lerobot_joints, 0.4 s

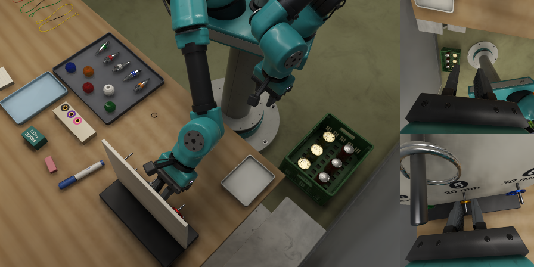R joints -21 63 74 -83 45 101, 863 -10 91, 64 -28 -71, -39 -92 1, 19. L joints -21 23 117 -25 50 14, 521 153 167, 0 0 -100, -42 -91 0, 32. Camera 1118 165 972, -45 -15 -88, -38 92 4
{"right_j1.pos": -20.7, "right_j2.pos": 62.5, "right_j3.pos": 74.4, "right_j4.pos": -83.4, "right_j5.pos": 44.9, "right_j6.pos": 101.2, "right_grip.pos": 20, "left_j1.pos": -21.0, "left_j2.pos": 23.0, "left_j3.pos": 117.3, "left_j4.pos": -24.6, "left_j5.pos": 49.8, "left_j6.pos": 14.0, "left_grip.pos": 34}

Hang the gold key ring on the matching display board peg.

{"right_j1.pos": -20.4, "right_j2.pos": 63.0, "right_j3.pos": 73.6, "right_j4.pos": -83.5, "right_j5.pos": 44.8, "right_j6.pos": 100.8, "right_grip.pos": 0, "left_j1.pos": -21.0, "left_j2.pos": 23.0, "left_j3.pos": 117.3, "left_j4.pos": -24.6, "left_j5.pos": 49.8, "left_j6.pos": 14.0, "left_grip.pos": 34}
